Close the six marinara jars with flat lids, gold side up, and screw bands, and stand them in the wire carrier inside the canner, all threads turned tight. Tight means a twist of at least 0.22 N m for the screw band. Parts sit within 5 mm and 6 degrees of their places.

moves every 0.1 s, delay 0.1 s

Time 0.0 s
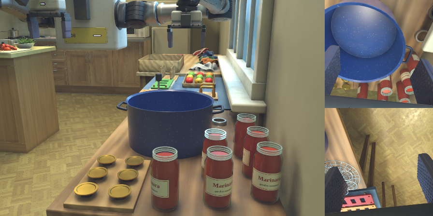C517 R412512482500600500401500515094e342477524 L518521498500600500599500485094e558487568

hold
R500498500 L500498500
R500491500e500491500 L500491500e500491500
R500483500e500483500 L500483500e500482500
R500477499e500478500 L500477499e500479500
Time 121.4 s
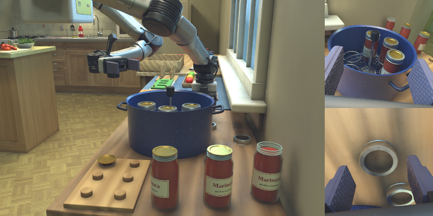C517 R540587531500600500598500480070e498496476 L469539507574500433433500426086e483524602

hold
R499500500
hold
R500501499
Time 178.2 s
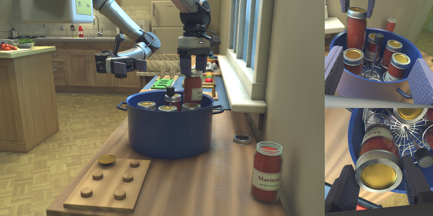C517 R523543482500600500438500421057e481461422 L472539511569500427427500431086e480527614

R500521498500461500500e505509506 L490500514
R500522499500474500500
R501519500500487500500 L500500500
R500515500 L500500499500501500500
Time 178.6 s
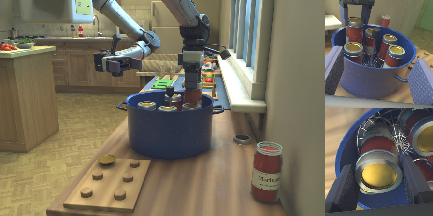C517 R523553482500600500477500403057e483466424 L469539514567500426426500433086e480526618

R500511499
R500509499 L501500500
R501504500
hold
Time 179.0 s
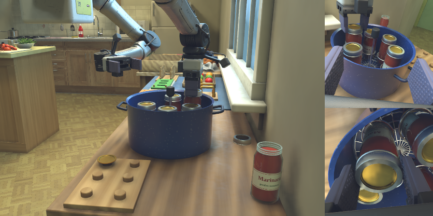C517 R523557482500600500477500403057e483468425 L469539514566500425425500434086e480526618

hold
hold
hold
R500506500
R500513500
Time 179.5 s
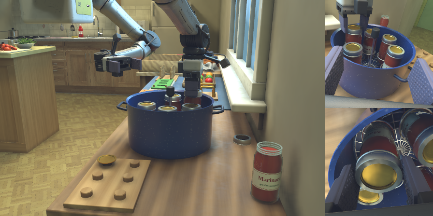C517 R523558482500600500477500403057e483469425 L469539514566500425425500434086e480526618

R499514500
R500510499
R500506499
R500504499500500500510
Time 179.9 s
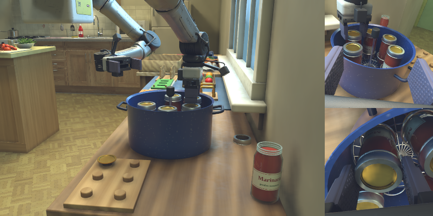C517 R523564482500600500477500403057e484472426 L469539514566500425425500434086e480526618

R500502500
hold
hold
hold
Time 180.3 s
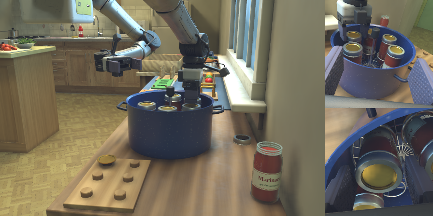C517 R523564482500600500477500403067e484473426 L469539514566500425425500434086e480526618

hold
R500498500
R500485500e499489497
R500471500e498481495
R501465499
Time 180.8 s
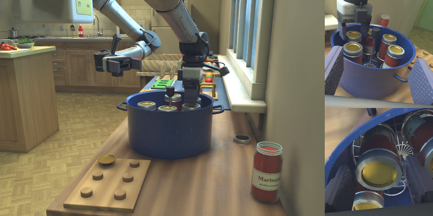C517 R523560482500600500477500403067e483468425 L469539514566500425425500434086e480526618

R500469500
R500482500
R500494500
hold
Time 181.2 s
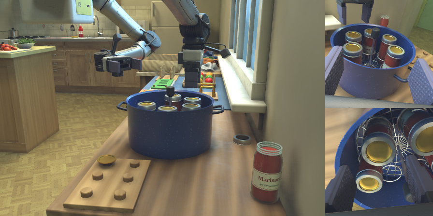C517 R523549481500600500477500403067e482464423 L469539514566500425425500434086e480526618

hold
B500496505
B499487519
B497477536
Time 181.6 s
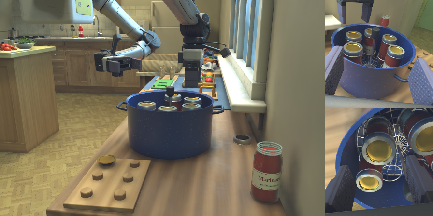C517 R523549482500600501478500403067e484464422 L470539514567500426426500433086e478526617

B495471544
R499500499 B495474539
B496485523
hold
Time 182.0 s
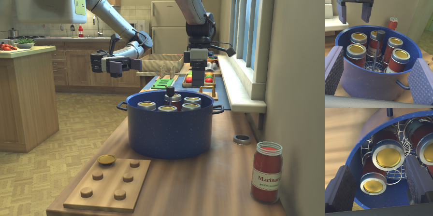C517 R528549485499600500489500401067e495464422 L471539510575500434434500425086e468526615

hold
hold
hold
hold
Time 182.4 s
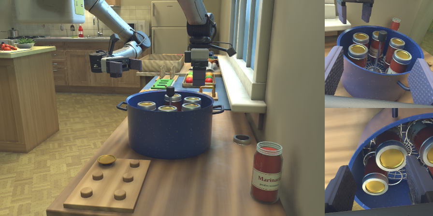C517 R528549486500600500490500401067e495464422 L471539511576500435435500424086e468526615

hold
hold
hold
hold
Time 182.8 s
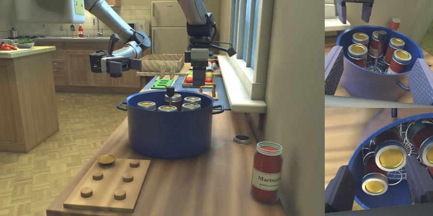C517 R528549486500600500490500401067e495464422 L471539511576500435435500424086e468526615

R497487497500500500497
R492475493
R482475484500499500500
R470483475500498500500
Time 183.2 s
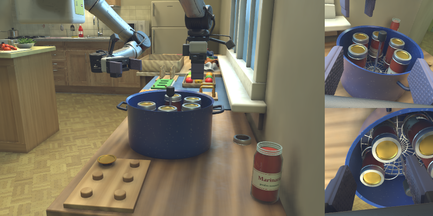C517 R524541482500600500490500400064e491460416 L471539511576500435435500424086e468526615

R461493468500497500500e468494464
R457503464500496501500
R457510463500495501500
R456514463500495500500e454516464
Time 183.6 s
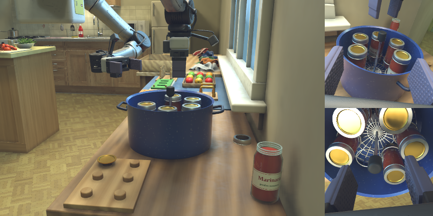C517 R506541467500600501496501400064e475460400 L471539511576500434434500424086e468526615

R456517464499495500500e450518467
R457518464499495500500e448517471
R459518464500495500500e446511475
R458519464500496501500e444508478
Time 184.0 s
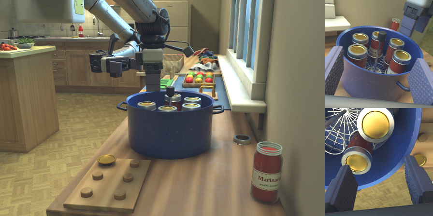C517 R485550449500600500505500400064e452467387 L471539511576500434434500424086e468526615

R457519464500496500500
R459521465500495500500
R462526467500495500500
R466534470499496500500
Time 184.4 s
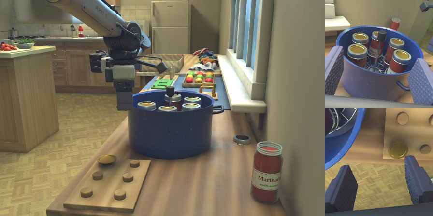C517 R469559436500600500511500401064e429468381 L471539511576500434434500424086e468526615

R474543478499496500500
R483548485500497500500
R492543492500498500500
R496532497e522514506
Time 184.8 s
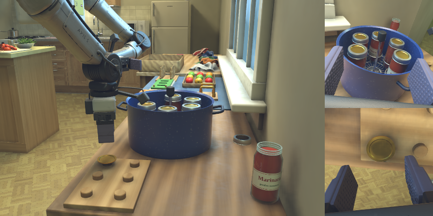C517 R461578429500600500516500401064e434471382 L471539511576500435435500424086e468526615

R498517500e510510504
R499505500
hold
hold
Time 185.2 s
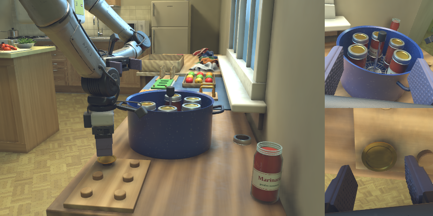C517 R460583429500600500516500401064e437473383 L471539511576500435435500424086e468526615

hold
hold
R500508500
R501515500
R501515500501500500500
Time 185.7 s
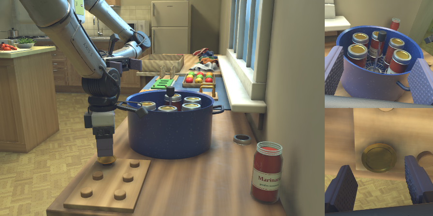C517 R460585429500600500516500401064e439475384 L471539511576500435435500424086e468526615

R500512500
R500509499
R500506500500500500482
hold
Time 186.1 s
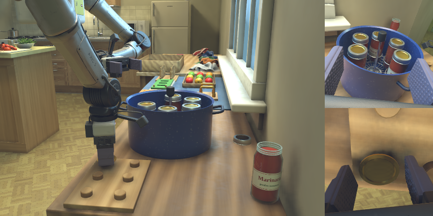C517 R460590429500600501516501401064e441477385 L471539511576500435435500424086e468526615

hold
hold
hold
hold
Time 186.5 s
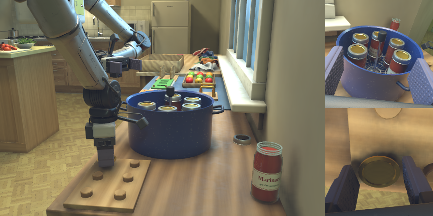C517 R460590429500600501516501401051e441478385 L471539511576500435435500424086e468526615

hold
hold
R500498500500500500495
R502485499
R504470498
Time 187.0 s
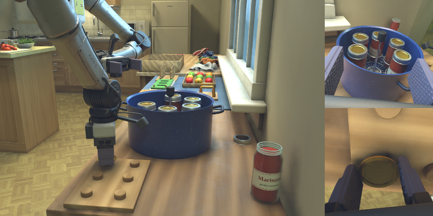C517 R461589429500600501516501401050e440476384 L471539511576500435435500424086e468526615

R510458495499501500500
R519452493500503500500
R531455489500504500500
R540462486500504500500
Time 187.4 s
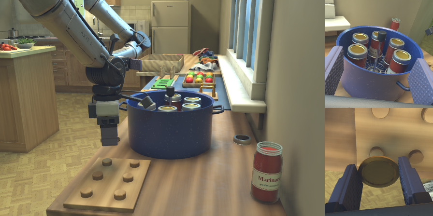C517 R469568426500600500512500401050e428467381 L470539511576500435435500424086e468526615

R548472483500504500500
R553481481500505500500
R556489480500505500500
R556494480500505500500
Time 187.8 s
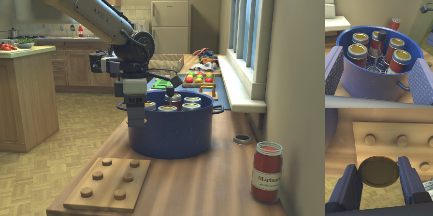C517 R488559419500600501506501400050e433467382 L471539511576500435435500424086e468526615

R556498480500504500500
R556500480499504499500
R556500480499505499500e539507513
R556500479500505500500
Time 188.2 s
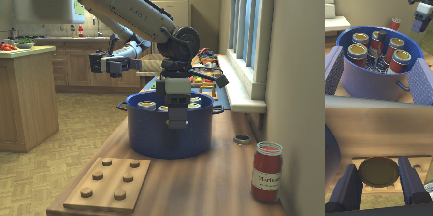C517 R512559410500600501499501400050e449471386 L471539511576500435435500424086e468526615

R557499479499505500500
R556501479499505500500
R556501480499504499500
R553501480499503499500
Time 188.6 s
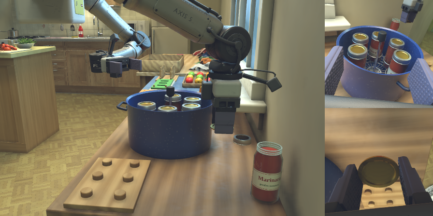C517 R537558400499600501492501400050e467476396 L471539511576500435435500424086e468526615

R544501484
R533501488
R517501493
hold
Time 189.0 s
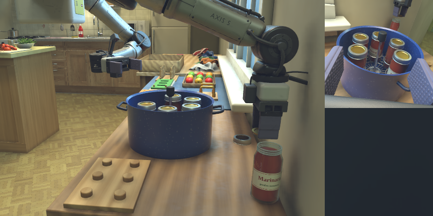C517 R555558394500600501490501401050e480481407 L471539511576500435435500424086e468526615

R499501498
hold
R500502500
R500507500
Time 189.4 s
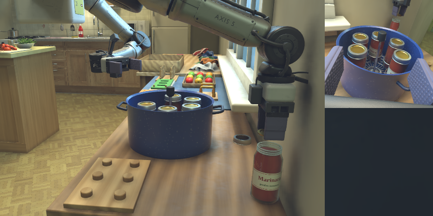C517 R555558394500600500490500401050e480481407 L471539511576500435435500424086e468526615

R500512499
R500513499
R501511500
R500508499
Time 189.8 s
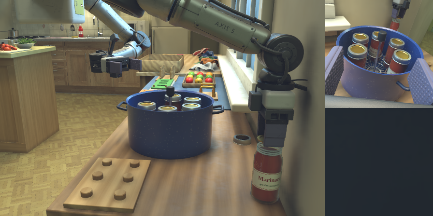C517 R555563394500600500490500401050e482485410 L471539511576500435435500424086e468526615

R500505499500501500514
R500503500
hold
hold
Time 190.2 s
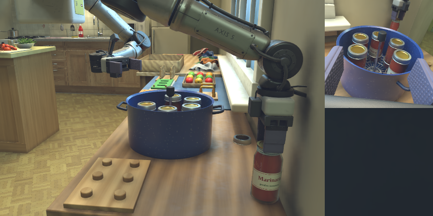C517 R555565394500600500489500401050e482486411 L471539511576500435435500424086e468526615

hold
hold
hold
R500500500
hold
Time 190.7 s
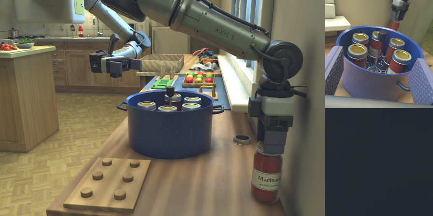C517 R555565393500600500489500401064e482486411 L471539511576500435435500424086e468526615

hold
R499499502500500500460
R495492511501500500460e493487489
R490486522503501500460
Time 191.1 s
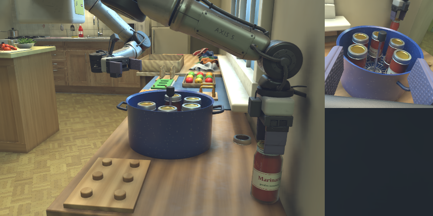C517 R554565394500600500489500401064e481484409 L471539511576500435435500424086e468526615

R485487535508507498500
R483491545514514497460
R484495547518519498460
R488497545519522500500
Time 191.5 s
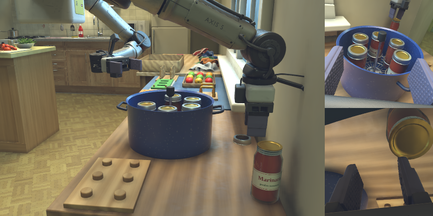C517 R548560410504599514476515404040e471479399 L471539511576500434434500424086e468526615

R493497543519524502500e493500494
R497497543519525504500
R502498543519526506500
R505501543518526508500
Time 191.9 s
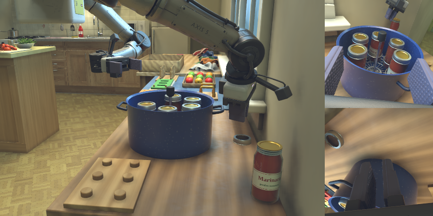C517 R546559429511592538443537427013e469480398 L471539511576500435435500424086e468526615

R510503542517526510500
R514505540517527512500
R516508537516527514500
R517512535515526516500e518514520
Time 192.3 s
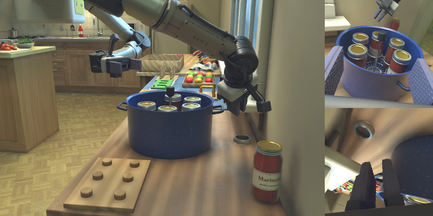C517 R551560447516582555414539467013e474486403 L471539511576500435435500424086e468526615

R517517532514526518500e519516523
R518522528513525519500e519520527
R515531523511524519500
R512537519509522517500
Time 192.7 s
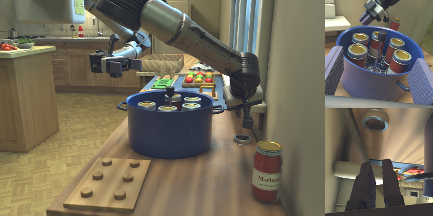C517 R558569460518574565402516509013e483495415 L471539511576500435435500424086e468526615

R507536512505514511500e506531528
R503531506502506505500
R502521505
R503510507500501500500
